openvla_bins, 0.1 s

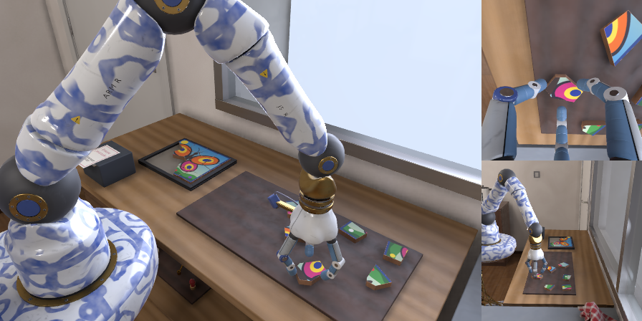R 137 207 699, 2 86 51, 94 -18 28, 55, tips 0 -36 147, 31 18 147, -31 18 147. Base. Camera 576, -2 -86 -51

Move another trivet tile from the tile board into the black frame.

128 130 129 128 128 128 99 128 128 128 128 128 128 128 128 128 128 128 128
